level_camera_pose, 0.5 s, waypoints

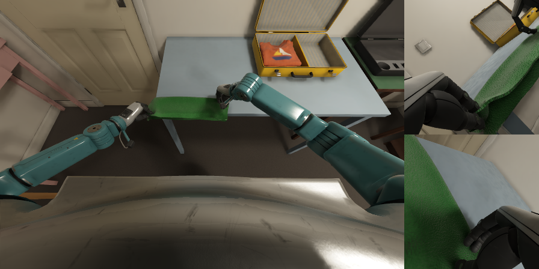R 95 533 400, 0 100 -3, -38 3 92, 24, tips 16 27 124, 21 66 126, 4 66 125. L -249 532 343, 22 86 46, -37 51 -78, 0, tips 16 -40 126, 23 -54 127, 4 -48 126. Base. Head 1 66. Camera 553, 0 91 41, 100 0 0
R524633350500600497462503592024t500500500i500500500m500500500 L438633336522586546463551422000t500500500i500500500m500500500 B500500500 E500500

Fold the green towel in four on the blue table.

R526634352501600496462504592025t499500500i500501499m501501501 L440633336522586546463551422000t501480493i497514495m501506497
